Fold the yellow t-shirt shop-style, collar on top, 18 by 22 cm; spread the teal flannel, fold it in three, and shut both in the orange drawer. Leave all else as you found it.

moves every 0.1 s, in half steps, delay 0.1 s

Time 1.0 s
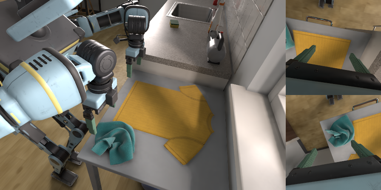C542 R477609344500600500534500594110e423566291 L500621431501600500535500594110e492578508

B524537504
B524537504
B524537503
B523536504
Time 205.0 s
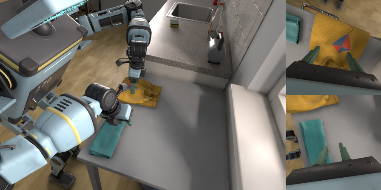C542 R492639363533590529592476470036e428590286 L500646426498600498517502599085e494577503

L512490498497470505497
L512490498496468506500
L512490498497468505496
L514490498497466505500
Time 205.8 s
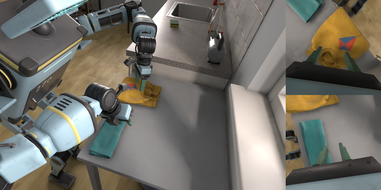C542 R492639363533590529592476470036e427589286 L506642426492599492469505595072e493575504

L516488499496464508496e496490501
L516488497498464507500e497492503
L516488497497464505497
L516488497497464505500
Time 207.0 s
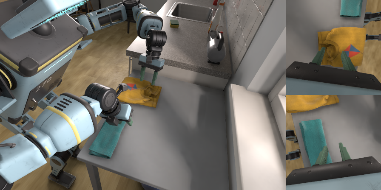C542 R492639363533590529592476470036e427589286 L515634424491597478411502545052e491574507

L510492499499478504500
hold
L502498499500496500497
L500500500500500500497
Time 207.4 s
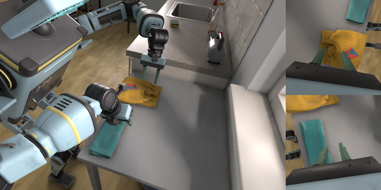C542 R492639363533590529592476470036e428589286 L517633424491597476405500531052e490572507

hold
hold
hold
B497500500
B489502500
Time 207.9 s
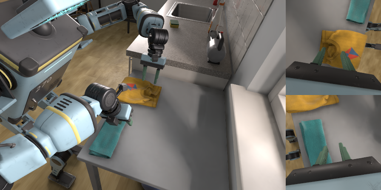C542 R492639363533590529592476470036e428589286 L517633424492597476405500531049e490572507

B477506500
B465510500
B454512501
B446514501
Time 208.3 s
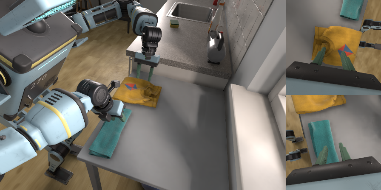C542 R485639368533590529592476470036e420589291 L510633428491597476405499531049e483572512

B441516500
B438517500
B437517500
B438516501
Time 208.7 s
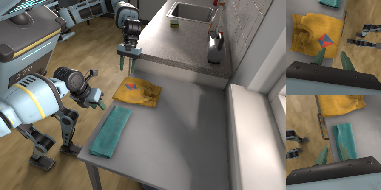C542 R460639384533590529592476470036e399589305 L485633444491597476405499531049e461572526

L500500500 B443515501
B449513500
B458511500
B468508500
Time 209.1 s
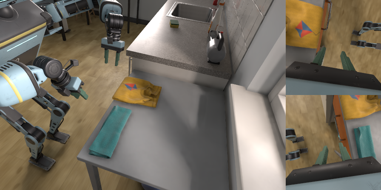C542 R441639396533590529592475470036e377589319 L466633457492597475405500531049e439572540

B480506500
L503502497500500500500
hold
hold
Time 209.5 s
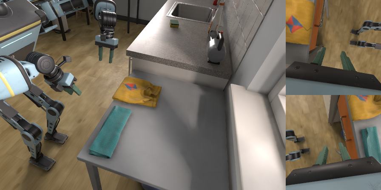C542 R433638402533590529592475470036e369589324 L458632462492597475405500531049e431572546

hold
hold
hold
hold
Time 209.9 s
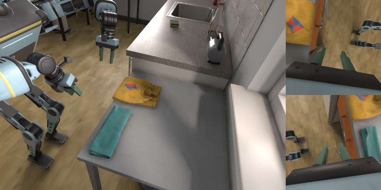C542 R434639401533590529592476470036e369589324 L459633462492597475405500531049e432572546

hold
hold
R503512503498500494500
R508526506494500489500
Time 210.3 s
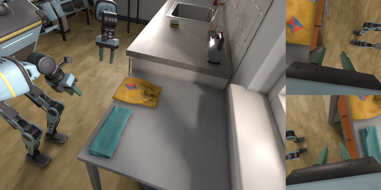C542 R434639401533590529592475470036e369589324 L459633462492597475405500531049e431572546

R513534506494500487500
R517536507495502485500
R519538506495502485500
R521538508493500484497
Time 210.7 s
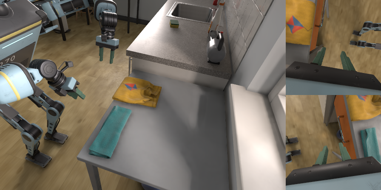C542 R436645403541588525590466471036e371593325 L459633462492597475405500531049e431572546

R525540506492500482500
R527540506492502482500
R529540505492502482500e514526512
R531540505492500482500e516526516
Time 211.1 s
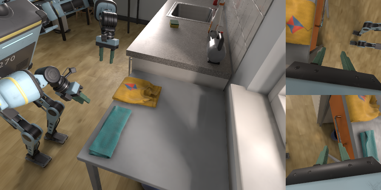C542 R442654404552583520584454472033e374599327 L459633462492597475405500531049e431572546

R533538504492502482500e516528516
R533536504492502482500e514534517
R531536505494500487500e514532518
R533534504498500492500
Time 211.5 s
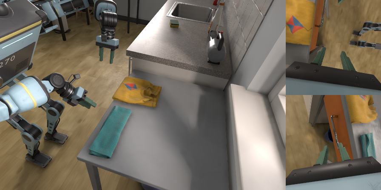C542 R449663405564575515576440475033e377605331 L459633462492597475405500531049e431572546

R532532502
R532528502
R532524502
R530522501
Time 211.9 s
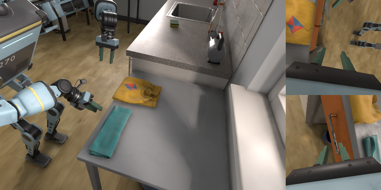C542 R457669406566574514575438475033e380610335 L459633462492597475405500531049e431572546

R519512500
hold
hold
hold
hold
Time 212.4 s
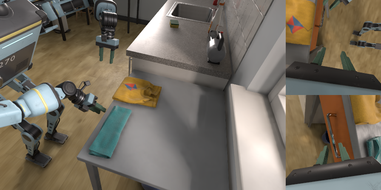C542 R460672406566574514575438475033e382611337 L459633462492597475405500531049e431572546

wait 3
R506504500
R511510503500500500497
R514516504
R515518501
R515518501
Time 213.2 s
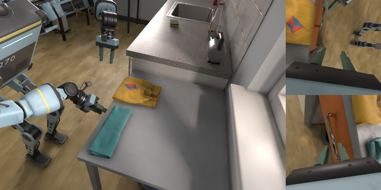C542 R462673407566574515575438475030e382612338 L459633462492597475405500531049e431572546

R516518503
R514516504
R511514503
R507508502
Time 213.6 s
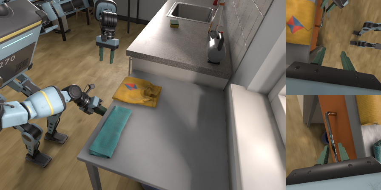C542 R465677407566574514575439475030e384615341 L459633462492597475405500531049e431572546

hold
hold
R500500500500500500486
hold
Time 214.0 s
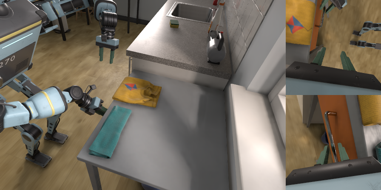C542 R466678408566574515575439475030e384615341 L459633462492597475405500531049e431572546

hold
hold
R500500500500500500484
hold
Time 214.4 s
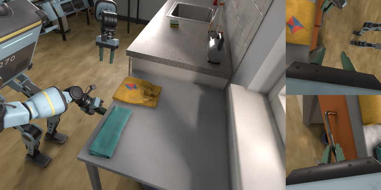C542 R466678407566574515575439475016e384615342 L459633462492597475405500531049e431572546

hold
hold
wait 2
R494502502e503496501
R490502503
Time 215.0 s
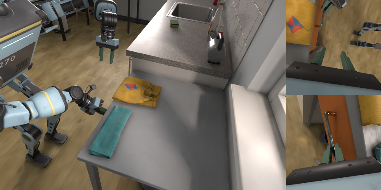C542 R466678407566574515575438476012e384615342 L459633462492597475405500531049e431572546

R485502505
R479502507
R475502508
R473502509
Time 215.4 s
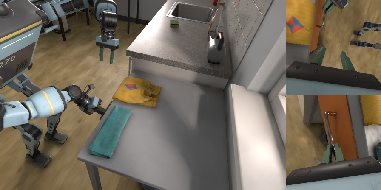C542 R464678408566574514575438476012e384615341 L459633462492597475405500531049e431572546

R470502510
R464502512
R460502513501502504500
R458502514502502506500
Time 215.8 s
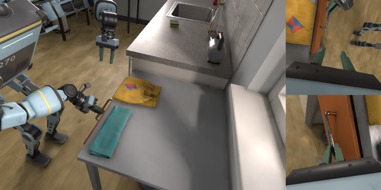C542 R458678410566574514575438476012e383616340 L459633462492597475405500531049e431572546

R454504515505500509500e496496495
R449504519506500511500
R445504520506500511500
R444504521506500513500
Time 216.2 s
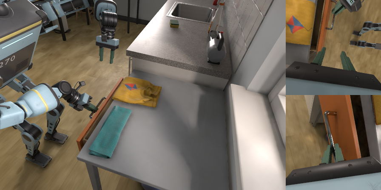C542 R449678413562577515577442475012e382615338 L459633462492597475405500531049e431572546

R444504521506502513500
R444504521506502513500
R444504521506500513500
R444506521508500512500e494502496
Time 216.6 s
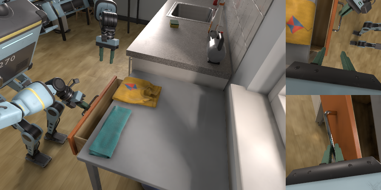C542 R438678416557581516581448474012e380616337 L459633462492597475405500531049e431572546

R444506521508500512500
R442506523507502515500
R444506522506502513500
R446506522508500512500
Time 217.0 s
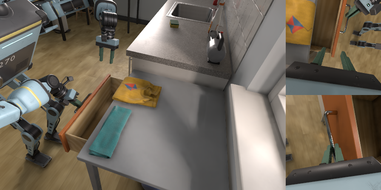C542 R428678419551584518585455473012e380617337 L459633462492597475405500531049e431572546

R450506521508500510500
R452506520508502510500
R456506519506502511500e501506502
R459506517
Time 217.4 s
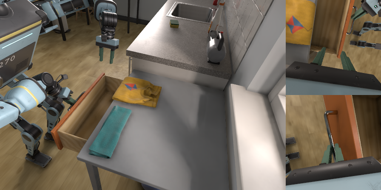C542 R419678422546586520587460472012e379619337 L459633462492597475405500531049e431572546

R467506515506500506500
R475506513506500506500
R482506510
R490506508504502505500
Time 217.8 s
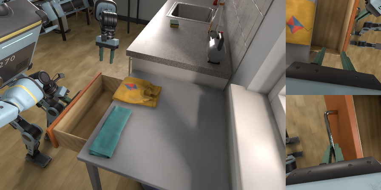C542 R414678424544587521588462472012e379619337 L459633462492597475405500531049e431572546

R494506506
hold
R494506506
R490504508
R484502507
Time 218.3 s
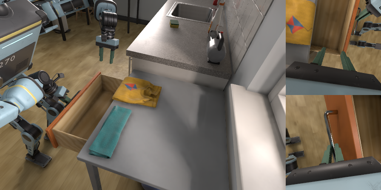C542 R413678424543588521589463472012e379619337 L459633462492597475405500531049e431572546

R476502510504502505500
R472502511
R470502512506502506500
R471502514506502506500
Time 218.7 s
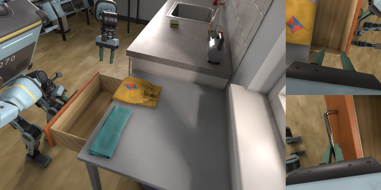C542 R409678425542588521589464472012e379620337 L459633462492597475405500531049e431572546

R469502514506502506500
R469502514506502506500e501506502
R470502512506502506500
R474502511
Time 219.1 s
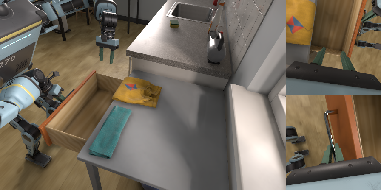C542 R404678427539589522590467471012e379621338 L459633462492597475405500531049e431572546

R482502510504502505500
hold
hold
hold
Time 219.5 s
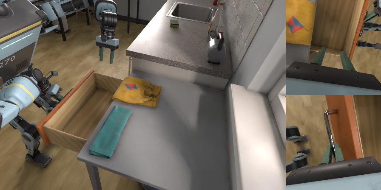C542 R402678427538590522591469471012e380622339 L459633462492597475405500531049e431572546

R489502506
R482502510505502503500
R477502512506502504500
R475502513506502506500
R473502513
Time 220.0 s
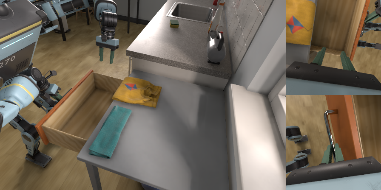C542 R400678428537590522591470471012e380623339 L459633462492597475405500531049e431572546

R475502513506502504500
R475504513506502506500
R477504512
hold
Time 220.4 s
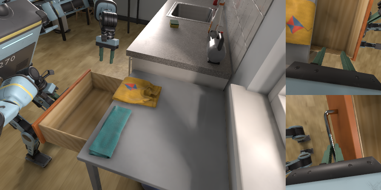C542 R396678429535591523591472471012e380624340 L459633462492597475405500531049e431572546

R492504507
hold
hold
R489502506504502507500
R484502507506502511500
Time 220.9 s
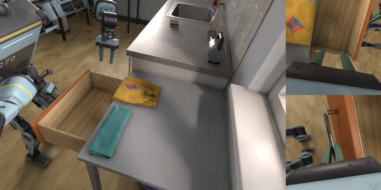C542 R394678430534591524592473471012e380625340 L459633462492597475405500531049e431572546

R482502508508502510500
R482502508508502510500e496498495
hold
R491502505
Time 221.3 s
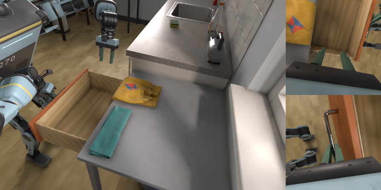C542 R391678431529592526593479471012e379624340 L459633462492597475405500531049e431572546

hold
hold
R489502506504502505500
R485502507505502509500
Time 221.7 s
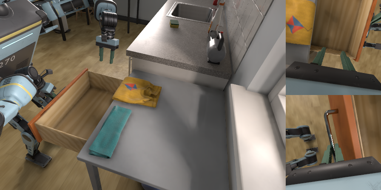C542 R391678431528592526593480470012e380624340 L459633462492597475405500531049e431572546

R482502508506502511500
R482502508506502511500
hold
hold
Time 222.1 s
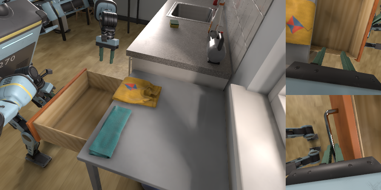C542 R388678432523593527594485470012e379624340 L459633462492597475405500531049e431572546

hold
R489502506504502507500
R484502507506502511500
R480502509506502511500
R482502508505504509500
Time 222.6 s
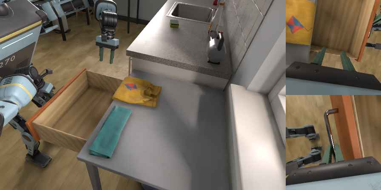C542 R387678432520594528595488470012e379624340 L459633462492597475405500531049e431572546

R487502506504504507500
hold
R495502504
hold
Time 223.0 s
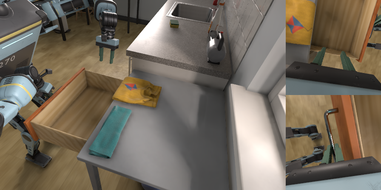C542 R385678433517594529595492470012e379625340 L459633462492597475405500531049e431572546

R495502504505502503510
R495502504505502503508
hold
hold
